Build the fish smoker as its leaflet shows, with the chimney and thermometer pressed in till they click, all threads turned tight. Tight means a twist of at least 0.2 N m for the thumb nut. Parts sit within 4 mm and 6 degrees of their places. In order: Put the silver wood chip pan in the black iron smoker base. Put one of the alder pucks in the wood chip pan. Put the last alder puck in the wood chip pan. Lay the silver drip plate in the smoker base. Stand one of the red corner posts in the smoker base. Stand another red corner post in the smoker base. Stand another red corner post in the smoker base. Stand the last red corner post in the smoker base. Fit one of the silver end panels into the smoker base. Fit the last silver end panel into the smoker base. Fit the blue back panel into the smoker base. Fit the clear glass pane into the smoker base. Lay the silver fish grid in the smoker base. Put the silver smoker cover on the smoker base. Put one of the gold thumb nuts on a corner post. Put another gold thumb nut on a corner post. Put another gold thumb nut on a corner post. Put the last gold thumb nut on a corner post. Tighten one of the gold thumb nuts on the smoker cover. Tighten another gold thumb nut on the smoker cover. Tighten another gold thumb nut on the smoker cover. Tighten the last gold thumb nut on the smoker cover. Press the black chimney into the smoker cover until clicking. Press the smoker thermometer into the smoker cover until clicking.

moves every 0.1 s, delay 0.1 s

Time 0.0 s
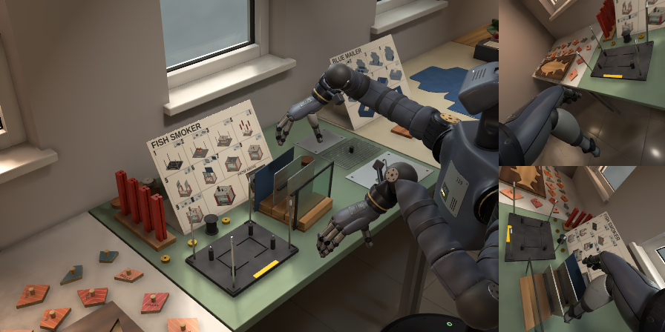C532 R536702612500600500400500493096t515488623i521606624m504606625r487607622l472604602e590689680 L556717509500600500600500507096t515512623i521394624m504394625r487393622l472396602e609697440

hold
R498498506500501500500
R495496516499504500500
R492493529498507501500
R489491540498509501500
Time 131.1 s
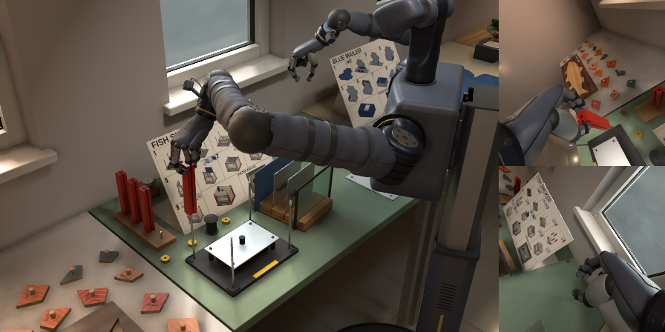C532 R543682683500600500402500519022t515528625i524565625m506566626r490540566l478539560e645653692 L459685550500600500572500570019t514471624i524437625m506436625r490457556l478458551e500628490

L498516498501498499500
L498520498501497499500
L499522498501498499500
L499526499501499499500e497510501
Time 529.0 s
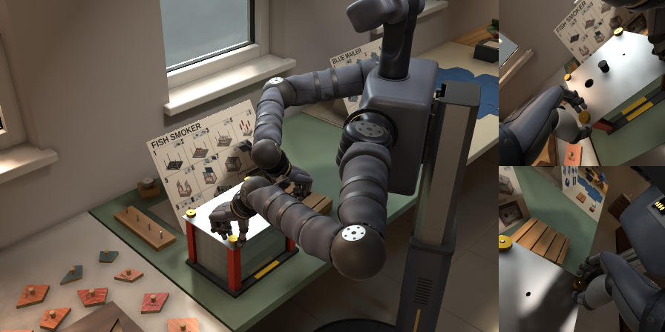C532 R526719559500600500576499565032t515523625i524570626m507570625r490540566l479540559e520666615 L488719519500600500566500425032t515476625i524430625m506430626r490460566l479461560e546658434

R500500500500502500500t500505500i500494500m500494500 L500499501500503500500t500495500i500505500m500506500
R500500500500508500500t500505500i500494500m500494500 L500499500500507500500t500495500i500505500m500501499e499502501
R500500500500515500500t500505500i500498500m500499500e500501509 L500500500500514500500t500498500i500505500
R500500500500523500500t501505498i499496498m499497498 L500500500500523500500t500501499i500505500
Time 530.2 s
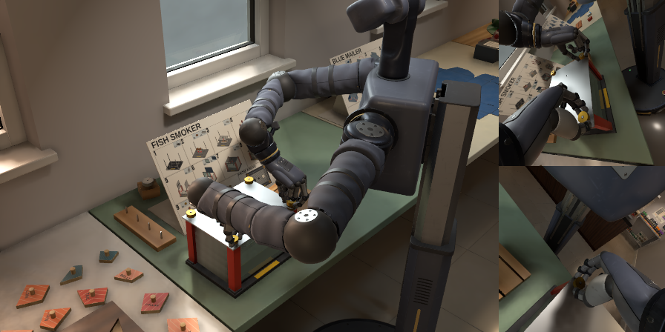C532 R526719559500600501585500448017t515530624i525562626m506563625r491540561l479540555e524671643 L488719519500600500449500414017t517469625i524438625m506436625r490460561l479460555e523654442

R500500501499551500500r499501497l500500498e515491538 L500500502499551500500e458490531
R500500501500548500500l500501498 L500500502499548500500t498485496r500499497l500500498
R500500501499544500500e510491520 L500500502499544500500
R500500501500541500500e508502513 L501500502499542500500
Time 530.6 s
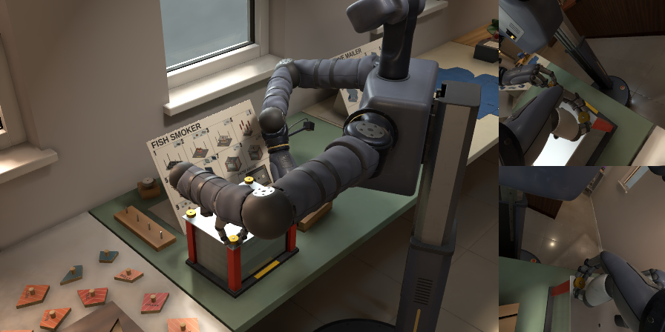C532 R526719559501600500525500403017t515531624i524562625m506563625r490541557l479541552e530668659 L488719519500600501404500473017t517470624i524438625m506437625r491460558l479460553e505651454

R500500501500541500500r500501499l500500499 L501500502499542500500t497485495r499499499l500499499
R500500501500542501500 L501500502499542500500e482496522
R500500501500543501500e499522489 L501500502499543500500
R500500501500548500500r500502499 L502500502499548500500r500498499l500499499e485494522
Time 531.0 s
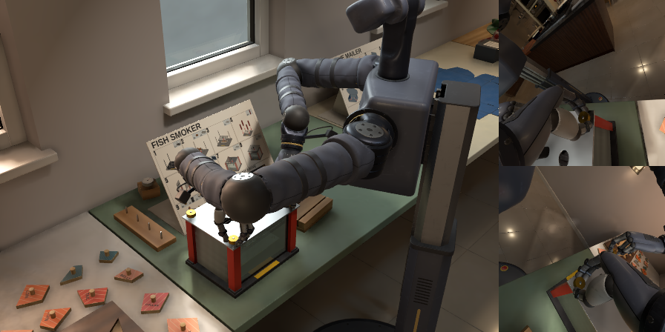C532 R527719559500600500464500407017t515531624i524563625m506563625r490542556l478542551e532670662 L488719519500600501406500534017t517470624i524438625m506437625r490459557l479459552e496649464

R500500501500550500500 L502500502499550500500
R500500500500546501500 L502500502500546500500
R500499500500538501500 L502500501500538501500e496496507
R500499501500529500500 L502500501500529501500t496485496
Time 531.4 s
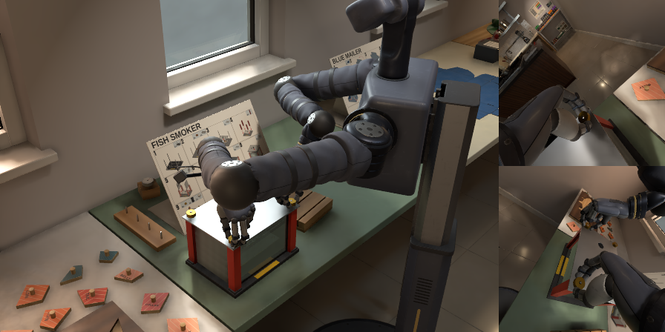C532 R527719559500600499413500452017t515530624i524562625m506563625r490543556l478542551e529682650 L488719519501600501450500587017t517469624i524438625m506437625r490457556l478458551e492647471

R500500501501520500500 L503499501499520500500
R500500501501510500500 L503500501499510500500
hold
hold
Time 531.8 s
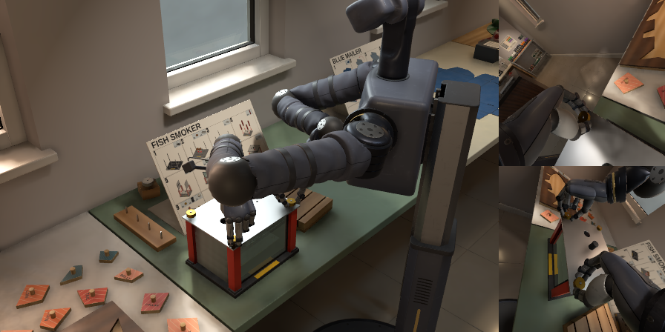C532 R526719559500600499402500481017t515530624i524562625m506563625r490543556l478542551e528686640 L488719519500600500479500598017t517469625i524438625m506437625r490457556l478458551e491646472

L501499501
Lt495486495
hold
hold
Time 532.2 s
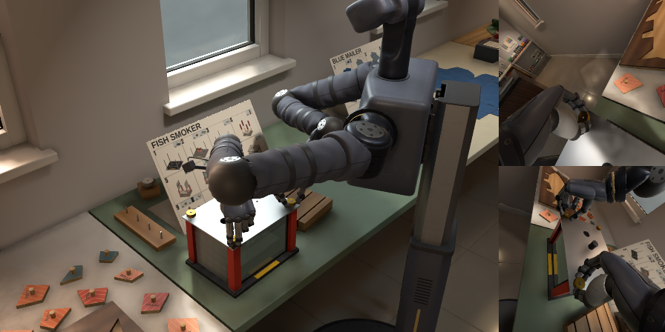C532 R526719559500600499402500481017t515530624i524562625m506563625r490543556l478542551e528686640 L487719520501600500479500598017t516469624i524437625m506436626r490457556l478458551e491646472

R500499501500493500500t501510497i499494498m500496498 L503500500500494501500t498489497i499504499m500506498
R500499501500485500500t500504499i499498499m500499499 L503500500500486501500t500496499i500501499m500502499
R500500501500476500500t500499500i500501500m500501500 L503500500500476500500t501501500i500499500m500499500
R501500501500467500500t499498500i500502500m500503500 L503500500500468500500t501502500i500497500m500498500
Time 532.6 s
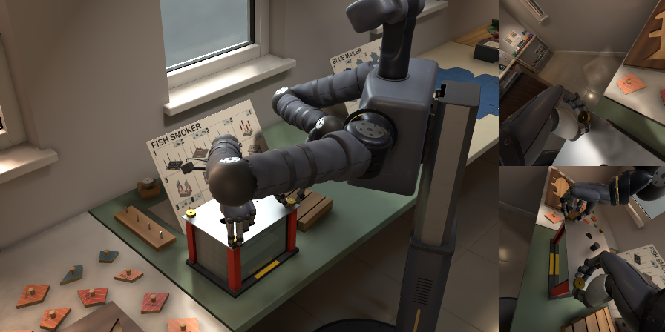C532 R526719559500600499404500472018t516529624i524562625m506562625r490543556l478542551e528685643 L487719519500600500470500595018t515469624i524437625m507436626r490457556l478458551e491646472

R501500501500458500500t499497500i500503500m500504500e509478540 L501500500500459501500t500503500i500497500m500497500e505503490
R501500501500451500500t499496500i500504500m500504500 L500500500500452501500t500503500i500496500m500495500
R500499500500450500500t499496500i500507500m500505500r500498504l500499504e507468532 L499500499500452500500t500506500i500495500m500495500r500502504l500502504
R500499500499453499500t500497500l500499503e502463519 L500500498500455500500t500504500r500501504l500501503
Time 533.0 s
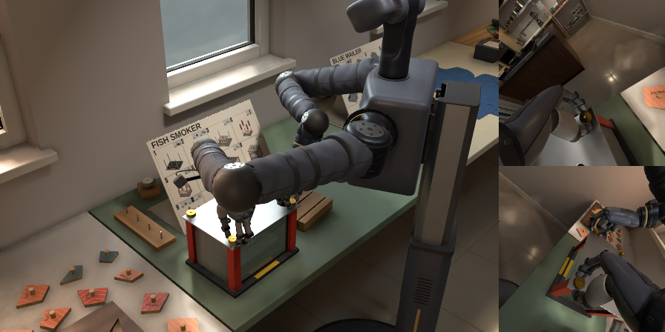C532 R527719559500600501436501423025t515526624i524566625m506567625r490543556l478542551e531676658 L488719520499600500422500562025t515473625i524434625m507432626r490457556l478458551e494648468

R500499500499456499500i499503500r500498507l501498506 L500500499500457500500m500499500r500502507l501502506
R499499500498459499500r500499504l500500503 L500500499500459500500r500500504l500500503e517502480
R499499499498460500500r500500504l500500503e496496494 L500500499500461500500r500500504l500500503
R499499500499458500500r500500502l500500502e495518486 L500500500501459500500r500500502l500500502
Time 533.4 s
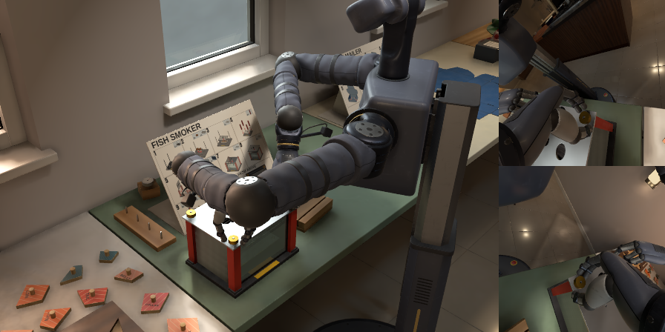C532 R526719559500600501497501400032t515523624i524571625m506570625r490541562l478540556e531664662 L488719519500600499400500501033t515477625i524430625m507429626r490459562l478460556e500650459

R500499500499455499500r500500502 L501500500501456500500r500500502
R500499499499452499500r500500502 L500499499500453501500
R500499498500448500500l501500501 L501500499500449501500r500501501l500500501
R500500499500446500500r500499501 L501500499500446500500r500501501
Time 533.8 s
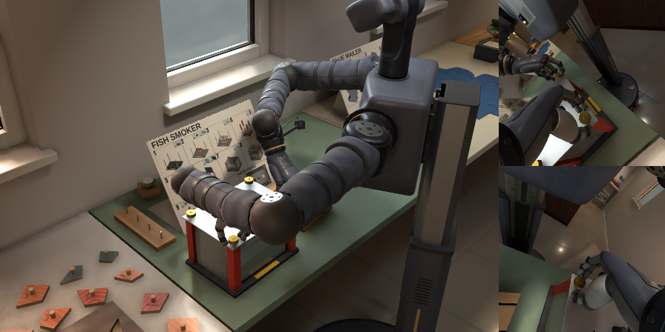C532 R526719559500600500559500420032t515523624i523571625m506570625r490541565l478540558e527670653 L488719519500600499421500439033t515477625i524430625m507429626r490459565l478460558e513652448

R500500499500445500500 L501500499500446500500l501501501
R500500499501447500500l500499501 L501500500500447501500r500500501
R500500500501450501500e490489455 L501500500500450501500e545509485
R500500500501453501500 L501500500500454501500
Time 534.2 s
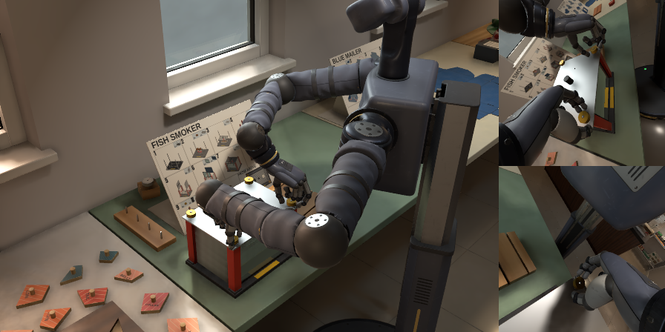C532 R526719559501600499599499487032t515523624i523571625m506570625r490540566l479539559e521671633 L488719519501600499490499401033t515477625i524430625m507429626r490460566l479461559e532656437

R499500500501457501500 L501500501501458501500
R499500500501462500500 L501500501501463500500
R500500501500471500500e499492482 L501499501500471500500
R500500501500480501500 L500499501500479500500
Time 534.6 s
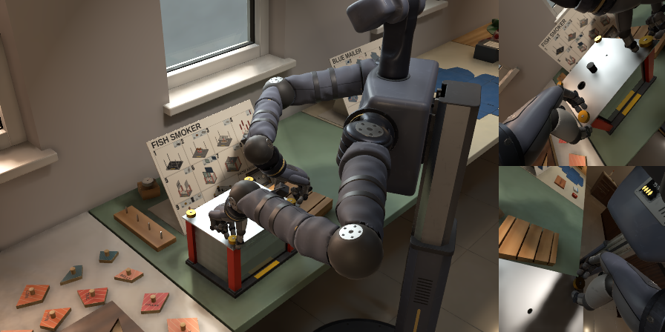C532 R526719558501600500586499550032t515523624i523571625m506570625r490540566l479539560e520667618 L488719519500600500551500414033t515477625i524430625m507429626r490460566l479461560e545658434

R500500500501489501500 L500500501500489500500
R500500500
R500500500500500500500
hold
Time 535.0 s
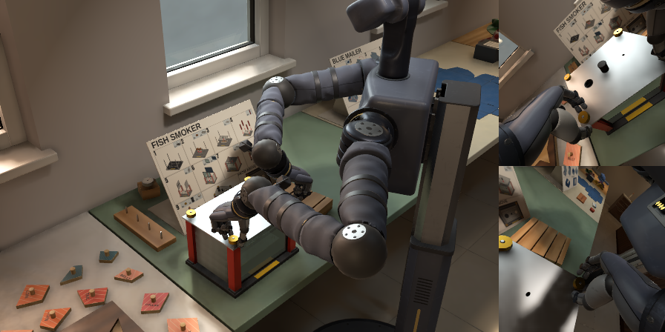C532 R526719559500600501575499566032t515523624i523571625m506570625r490540566l479539560e519665615 L488719519500600500566500425033t515477625i524430625m507429626r490460566l479461560e546658434

Rt500504500i500496500m500496500 Lt500495500i500504501m500506500
R500500500500501500500 L499500501
R500500500500502500500t500504500i500496500m500496500 L499500501500501500500t500495500i500505500m500506500
R500500500500502500500t500504500i500496500m500496500 L500500500500502500500t500495500i500507500m500506500
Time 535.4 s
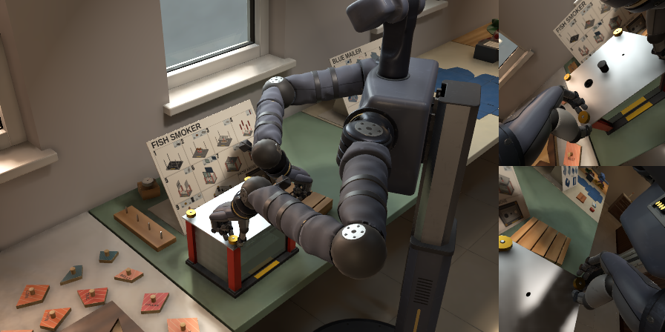C532 R526719559500600500576499565027t515526624i523568625m506567625r490540566l479539560e519666615 L488719519500600500566500425026t515474625i524432626m507434626r490460566l479461560e545657434

R500500500500503500500t500504500i500496500m500496500 L500500500500503500500t500495500i500507500m500506500
R500500500500508500500i500496500m500496500 L500500500500508500500t500501500i500506500m500501499
R500500500500515500500t500499500i500496500m500501500 L500500500500515500500t500495499i499503499m500504498e497501501
R500500500500524500500t500503499i500499499m500498499 L500500500500524500500t500489497i499504498m499506497r500500497l500500498
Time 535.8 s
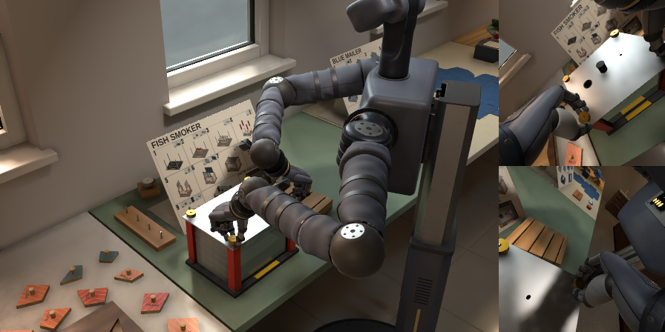C532 R526719559500600501580499560020t515529624i523564625m506564625r490540566l479539560e520666616 L488719519500600500561500421020t515472625i525438627m507437627r490460566l479461560e545657434

R500500500500532500500t501508498i500498499m500495498r500501498l500501498e501504522 L500500499500532500500t501486496i498505497m499507497
R500500500499538500500t501512497i499496499m500493498r500500497l501500497 L500500499500539500500t500489497i499504498m500506498r500500497l501500497
R500499500499543500500t501509498i499496499m500494498r500500497l501501497 L500500500500543500500i499506498r500500497
R500500501500548500500t500508498i499495499r500500497l501501497e507507542 L500500501500548500500t499489497i499507498m500507498r500500497l501499497
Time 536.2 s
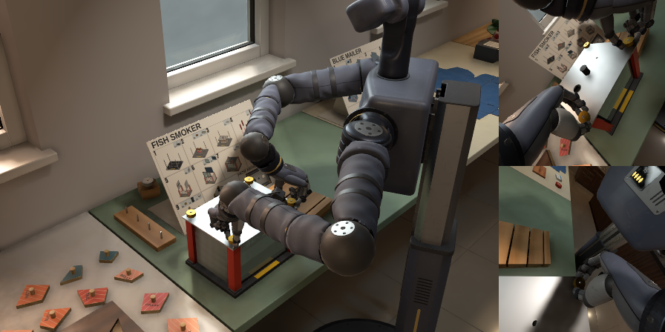C532 R526719559500600500598500519018t515531624i524563625m507565625r490540564l479539558e520668625 L488719519500600500520500402018t516469624i524437625m506437626r490460563l479461557e539656435

R500500501500551500500m499494498r500500497 L500500501500552500500m500507497r500500497
R500500500500553500500t500509498r500500497l500500498 L500499500500554500500t499487496m500507497r500500497l500500498
R500500500499554500500t501511497i499495498m499493497r500500497l500500498e516502548 L500499500500555500500t499486496i499507498m500507497r500500497l500500498e453491527
R500500500499553500500t501512496i499494498m500493497l500500498 L500500501500553500500l500500498
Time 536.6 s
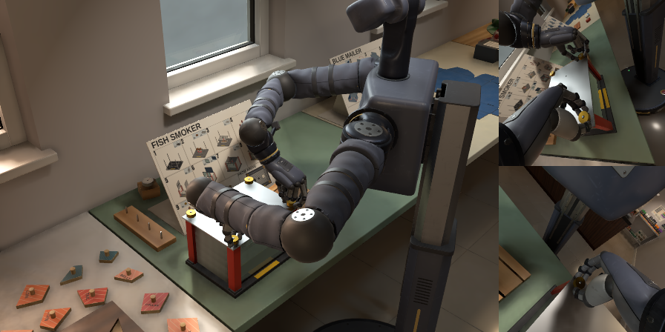C532 R526719559500600501584500446018t515531624i524563625m506564625r490540561l479540555e524672644 L488719519500600500447500415018t516470624i524438625m506437626r491460560l479460554e522654442

R500500500500551500500r500501497l500501498 L500499501500551500500r499499498l500499498
R500499500500547500500l500501498 L500499501500547500500e467492529
R500499500499543501500e510492521 L500500501499543500500
R500500501499541501500r499501499l500501499e508501512 L500499501499541500500r500499499l500499499
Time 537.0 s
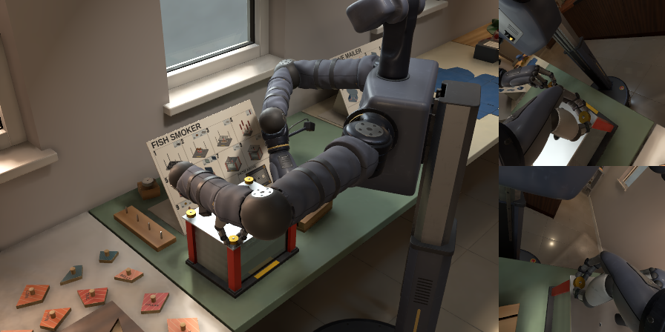C532 R526719559501600501524500403017t516531624i524563625m506564625r490541557l479541552e530668659 L488719519500600501403500475017t516470624i524438625m506438625r490459557l479460552e505651455

R500500500500541500500 L500499501500541500500
R500500500500542500500 L500500501500542501500
R500500500500544500500t500512497r500502499 L500500501500544501500t498486496r500498499
R500500500500549500500 L500499501499548501500e486494521
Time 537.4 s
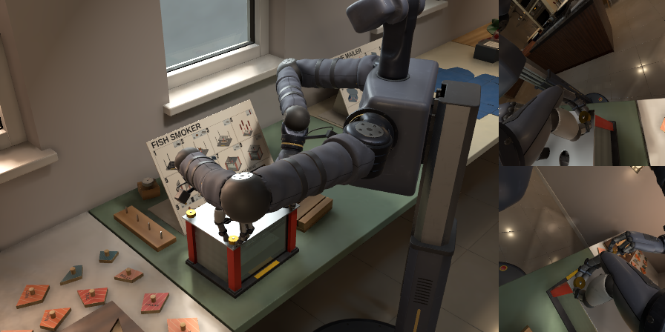C532 R527719559500600500463500407017t515531624i524563625m506564625r490542557l478542551e532671662 L488719519500600501407500536017t516470624i524438625m506438625r490459557l478459551e496649464

R499500500500550500500 L500500501499549501500
R499499500500545501500 L500500501500545501500
R499499500500537501500 L501499501500537500500
R499500500501528501500 L500500501500528500500e497493506
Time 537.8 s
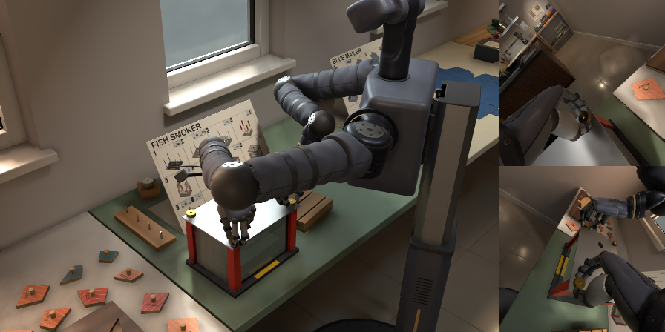C532 R527719559500600499412500453018t515531624i524562625m506564625r490543556l478542551e529681649 L488719519500600500452500588017t516470624i524438625m506437626r490457556l478459551e492648471

R500500501501519500500 L500500501500519501500
R500499501501509500500 Lt498488496i498506498
Lt498491497i498505498m500505498
R499500501500500500500 L501499501500500500500
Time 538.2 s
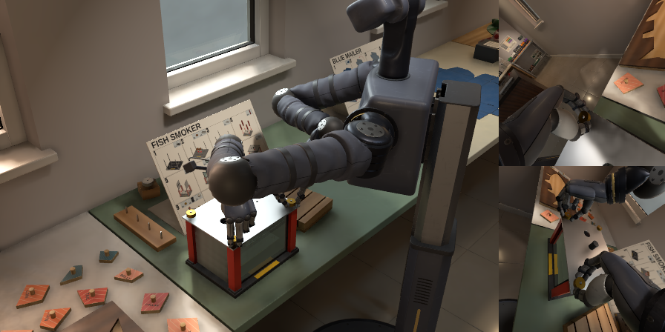C532 R527719558500600500402500481018t515530624i524562625m506564625r490543556l478542551e528685640 L488719519500600500480500598017t515470624i524438625m506437626r490457556l478459551e491646472

hold
R500499501 Lt499490497m500506498
R500500501 Lt499489497
Rt502513496m500494498
hold
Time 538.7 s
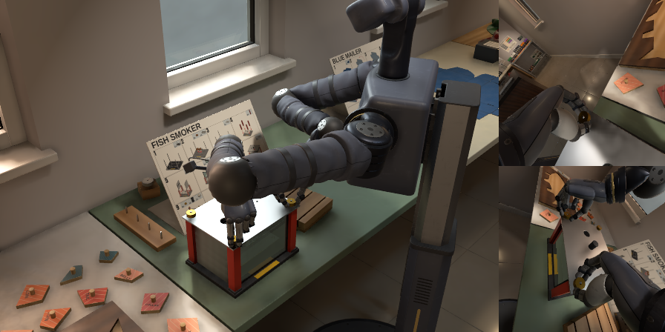C532 R527719558500600499402500481018t515530624i524562625m506564625r490543556l478542551e528686640 L488719519500600500480500598018t515470624i524437625m506437626r490457556l478459551e491646472

hold
hold
hold
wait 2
R500499501500493500500t501511497i499496499m500495498 L501499501500494500500t499491498i499505499m500505498
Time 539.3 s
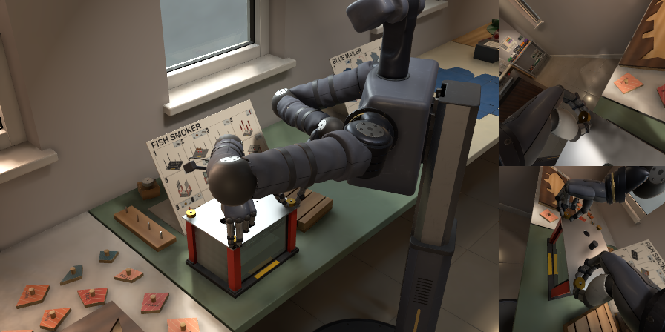C532 R527719559500600499402500481018t515530624i524562625m506564625r490543556l478542551e528686640 L488719519500600500480500598018t515470624i524437625m506437626r490457556l478459551e491646472

R500499501500485500500t501504499i500499499m500498499 L500499501500486500500t499497499i500502499m500502499
R500500501500476500500t500499500i500501500m500501500 L501499501500476500500t500501500i500499500m500499500
R500500501500468500500t499498500i500502500m500502500 L501500501500468501500t501502500i500498500m500498500
R500500501500458500500t498497500i500503500m500504500 L501500501500459501500t501503500i499497500m500497500e505502492
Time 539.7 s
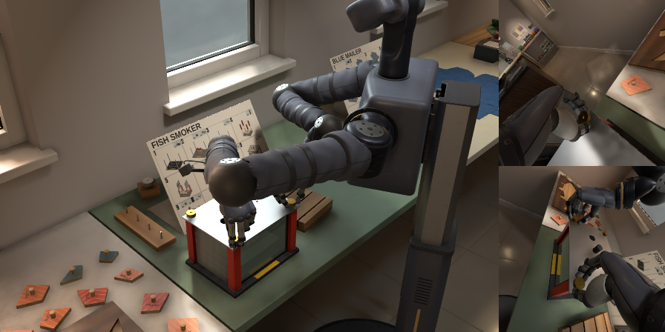C532 R526719559500600500408500462019t517529624i524563625m506564625r490543556l478542551e528683646 L488719519500600500460500592020t514471624i524436625m506436626r490457556l478459551e491647472

R500500501500451500500t499496500i500504500m500505500 L500500500501452500500t501504500i500496500m500496500
R500500501500452499500t499496500i500505500m500505500r500499502l500500502e506466530 L499500500501453500500t500505500i500495500m500494500r500501502l500502502
R500500500499455499500i500504500r500498506l500498505e502463518 L499500499500456500500r500502506l500502505
R500499499499457499500i499504500r500498504l500499503 L500500498500459500500t500502500r500502504l501502505
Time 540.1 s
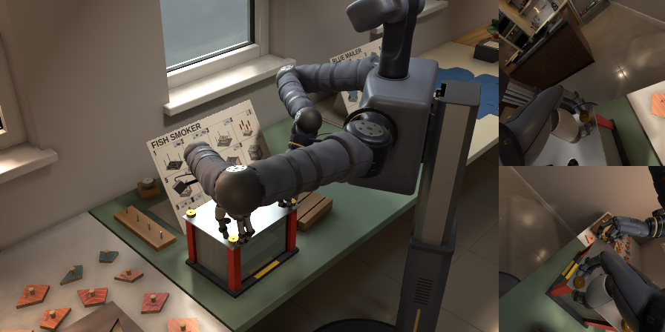C532 R526719559500600501450501413028t515525624i524568625m507569625r490543556l478542552e531672660 L488719520500600500412500548029t515475624i524432625m506432626r490457556l478459551e495649466

R500499500499459499500i499503501r500497504l501498505 L501500499501460500500r500503504l500500503
R499499500499461500500r500498504 L500500499501461500500r500502503l500500502
R499499499498460500500i500500501e496518488 L500500499500460500500r500501503l500500502
R500499499499457499500l500500502e495534480 L500500500500457500500r500500502e527502475
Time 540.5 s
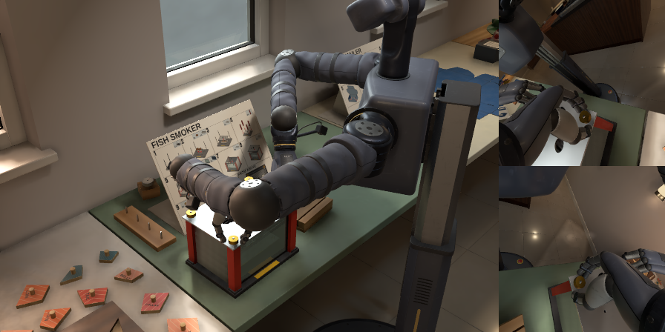C532 R526719559500600501510501400033t515523624i523572626m507570625r490539562l479539557e530662661 L488719520500600500401500488033t515477624i524430625m506429626r490461562l478461556e502651457

R500500500500453499500r500501502 L501500500500455500500m500501500r500500502l501500502
R500500499500449500500i500499499 L501500499500451500500r500500502
R500500498500446500500 L501500499500447501500
R500500499500445500500 L501500499500446501500r500499501l500500501
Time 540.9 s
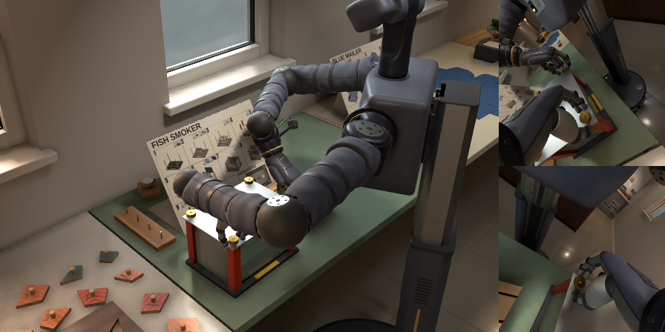C532 R526719559500600500571500430032t515523624i523571626m507571625r490540565l478539559e526672649 L488719520500600499431500427033t515477624i524430625m506430626r490461565l479461559e516653446

R500499499501446500500e487491452 L501500499501447500500
R500500500501449501500e488482453 L501500500501450501500m500499500
R499500500501453501500 L501500501500453501500
R499500501501457501500e495487465 L501500501500457500500e530506492
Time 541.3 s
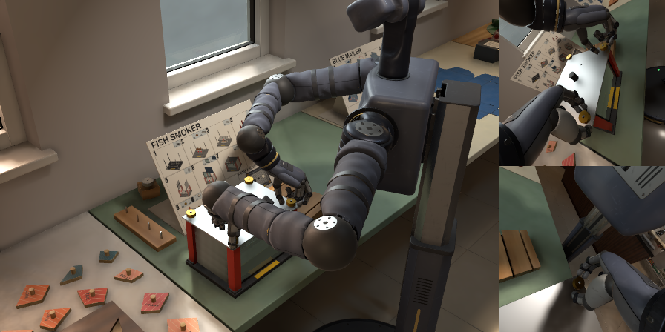C532 R526719558501600499600499503032t515523624i523570625m507571625r490540566l478539559e521669629 L488719519500600500504500400032t515477624i524430625m506430625r490460566l479461560e536656436

R500500500501461500500 L501500501500461500500
R500500500501469500500 L500500501500469501500
R500500500500477501500 L500500501500477500500
R500500501500487501500 L500500500500487500500
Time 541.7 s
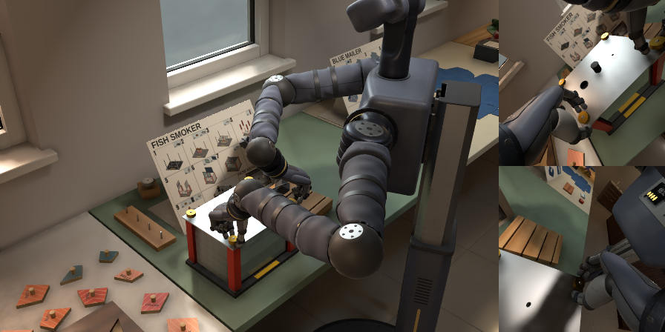C532 R526719558501600500582499557032t515523624i523570625m507571625r490540566l478539559e519665617 L488719519500600500557500418033t515477624i524430625m506429625r490460566l479461560e545657434

hold
hold
hold
R500500499500501500500t500505500i500496500m500496500 Lt500495500i500505500m500505500
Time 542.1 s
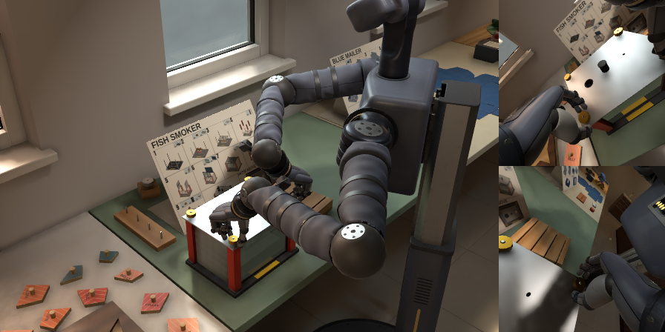C532 R526719559500600500575500566032t515523624i523570625m507571625r490540566l478539559e519665615 L488719519500600500566500425033t515477624i524430625m506429625r490460566l479461560e545657434

R500500499500502500500 L501499500500501500500
R500500500500502500500m500496500 L501499500500502500500i500505500m500505500
R500500501500503500500t500504500i500496500m500496500 L500499500500503500500t500496500i500505500m500505500
R500500500500508500500t500504500m500496500 L499500501500507500500t500496500i500505500m500505500
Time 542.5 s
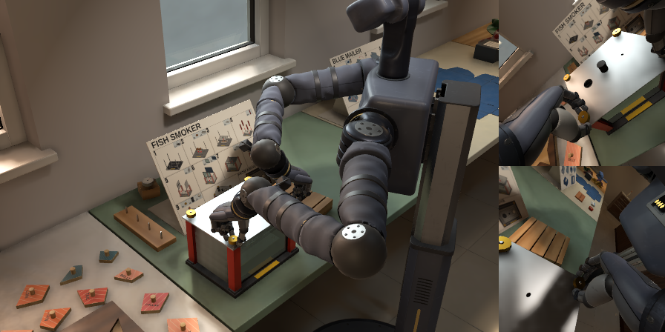C532 R526719558500600501577499564023t515528624i523566625m506566625r490540566l478539559e519665615 L488719519500600500565500424023t515472624i524435625m506434625r490460566l479461560e546657434

R500500500500514500500t500501500i500496500m500496500e500500509 L500500501500514500500t500496500i500506500m500506500
R500500501500523500500t500502500i501500500m500499500 L500500500500523500500t500496499i499502499m500501499
R500501501500531500500t501507498i500498499m500497498r500500499l501500499 L500500499500531500500t500491497i499503498m500503498r500500498l500500498
R500501500499538500500t502513496i499496498m499494497r500500497l501500497e502507528 L500501500499538500500t501485495i499506497m500505496r500500497l501500497
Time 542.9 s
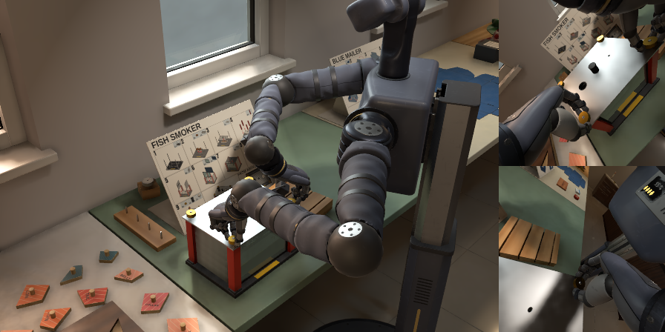C532 R526719559500600501591500541021t515529625i524564625m507565626r490540566l478539559e519665619 L488719519500600500543500410020t515472625i524437626m506437626r490460566l479461560e544657434

R499500500499542500500t502514496i499495499m499493497 L500500500500543500500i499507498m500507497
R500500501499547500500i499494499m499492498r500500497 L499500501500548499500i499508498r500500497l501499497
R500500501500551500500r500500497l500500498e509505545 L499500501500552500500r500500497
R500500501500553500500l501500498 L500499501500554500500l500500498
